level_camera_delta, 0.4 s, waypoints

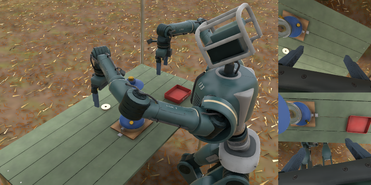R 124 680 1252, 0 100 0, 39 0 92, 108. L -152 664 950, 0 100 0, -47 0 -88, 110. Base. Camera 1015, 0 56 83, 100 0 0

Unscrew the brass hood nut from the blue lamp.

R476476487500523500443 L500500500500601500500
